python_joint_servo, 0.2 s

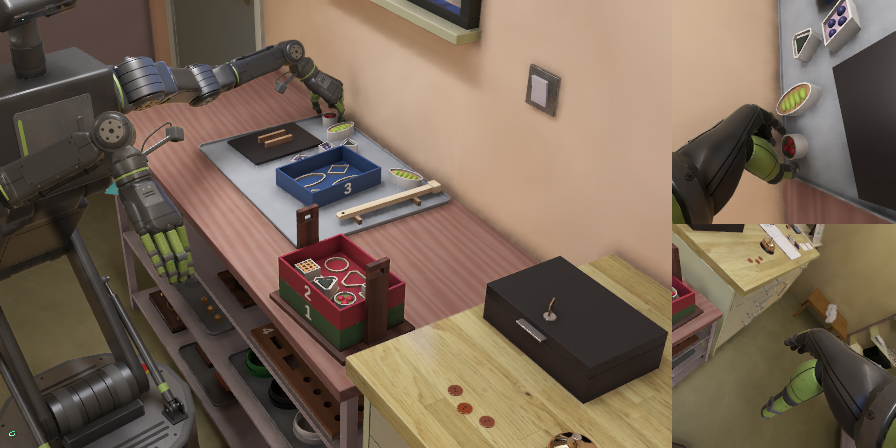R joints 93 18 -71 88 -122 95 -117, 558 -29 275, 0 0 -100, 100 0 0, 96, tips 15 -12 123, 21 106 124, 4 106 125, -13 107 122, -28 104 102. L joints 129 132 -86 46 70 -62 -78, -73 862 39, -25 35 -90, -90 -42 9, 33, tips 15 -14 124, 15 -80 125, 6 -44 74, -10 -40 66, -21 -39 60. Torso joints 368. Base. Camera 1657 -608 1108, -64 55 -54, 65 76 0
right.servo_j([1.622, 0.318, -1.238, 1.544, -2.137, 1.663, -2.037])
right.gripper.move(0.096)
right.move_thumb(0.015, -0.012, 0.123)
right.move_index(0.021, 0.106, 0.124)
right.move_middle(0.004, 0.106, 0.125)
right.move_ring(-0.013, 0.107, 0.122)
right.move_little(-0.028, 0.104, 0.102)
left.servo_j([2.253, 2.307, -1.498, 0.805, 1.226, -1.079, -1.368])
left.gripper.move(0.033)
left.move_thumb(0.015, -0.014, 0.124)
left.move_index(0.015, -0.080, 0.125)
left.move_middle(0.006, -0.044, 0.074)
left.move_ring(-0.010, -0.040, 0.066)
left.move_little(-0.021, -0.039, 0.060)
torso.move(0.368)
base.move(0.000, 0.000, 0.000)

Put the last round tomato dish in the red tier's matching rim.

left.servo_j([2.275, 2.307, -1.513, 0.781, 1.226, -1.062, -1.391])
left.move_little(-0.022, -0.040, 0.060)
